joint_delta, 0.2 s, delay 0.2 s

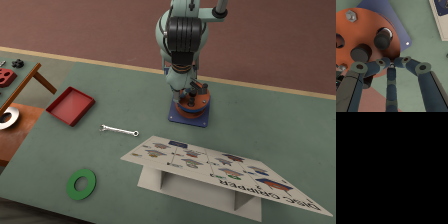R joints 5 20 97 1 53 72, 481 -47 123, 0 0 -100, 21 -98 0, 9, tips 0 -12 146, 10 7 147, -11 5 147. Torso joints 224. Base. Camera 817 -82 614, -48 -1 -88, 1 100 -2

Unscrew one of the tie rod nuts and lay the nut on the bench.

R500499500500500013491t500507497i492494495m509497495
